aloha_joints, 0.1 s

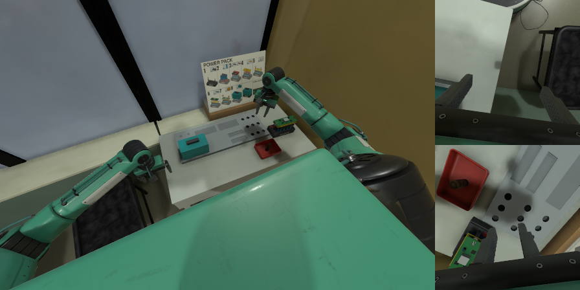R joints 27 53 -19 94 57 -103 67, 557 -490 927, 1 -1 -100, 79 61 0, 35. L joints 43 34 -68 110 52 -96 67, 473 122 845, 0 0 -100, 0 100 0, 110. Torso joints 717. Base. Camera 119 -30 1495, 50 -23 -83, -41 -91 0
[0.747, 0.586, -1.180, 1.921, 0.905, -1.672, 1.163, 1.00, 0.466, 0.925, -0.340, 1.641, 0.990, -1.790, 1.176, 0.32, 0.717, 0.000, 0.000, 0.000]

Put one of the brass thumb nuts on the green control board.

[0.747, 0.586, -1.180, 1.921, 0.905, -1.672, 1.163, 1.00, 0.552, 0.849, -0.445, 1.664, 0.974, -1.821, 1.020, 0.32, 0.717, 0.000, 0.000, 0.000]
